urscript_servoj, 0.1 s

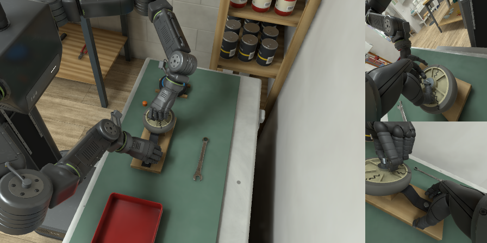R joints 94 40 -121 126 -154 54 -58, 454 -53 47, 1 37 -93, 100 0 1, 65, tips 12 0 104, 17 78 106, 3 78 105, -11 78 102, -24 80 90. L joints 92 35 -103 92 127 -61 -71, 467 55 98, 0 0 -100, 43 90 0, 11, tips 14 -23 90, 15 -56 92, 5 -36 62, -8 -34 55, -18 -33 50. Torso joints 724. Base. Camera 636 -547 886, -9 60 -79, 98 21 5
servoj([1.6375, 0.7019, -2.1198, 2.2066, -2.6886, 0.9452, -1.0127]) # right
rq_move(49) # right
set_thumb([0.012, 0.000, 0.104]) # right
set_index([0.017, 0.078, 0.106]) # right
set_middle([0.003, 0.078, 0.105]) # right
set_ring([-0.011, 0.078, 0.102]) # right
set_little([-0.024, 0.080, 0.090]) # right
servoj([1.6020, 0.6044, -1.7986, 1.6062, 2.2116, -1.0731, -1.2436]) # left
rq_move(220) # left
set_thumb([0.014, -0.023, 0.090]) # left
set_index([0.015, -0.056, 0.092]) # left
set_middle([0.005, -0.036, 0.062]) # left
set_ring([-0.008, -0.034, 0.055]) # left
set_little([-0.018, -0.033, 0.050]) # left
set_torso([0.724])
set_base([0.000, 0.000, 0.0000])

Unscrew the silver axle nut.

servoj([1.6301, 0.7010, -2.1231, 2.1910, -2.6735, 0.9232, -1.0149]) # right
rq_move(50) # right
set_index([0.017, 0.078, 0.105]) # right
set_middle([0.003, 0.077, 0.105]) # right
set_ring([-0.014, 0.079, 0.103]) # right
servoj([1.6013, 0.5997, -1.7970, 1.5982, 2.2138, -1.0825, -1.2534]) # left
rq_move(219) # left
set_index([0.014, -0.057, 0.092]) # left
set_middle([0.005, -0.037, 0.062]) # left
set_base([0.000, 0.000, -0.0002])
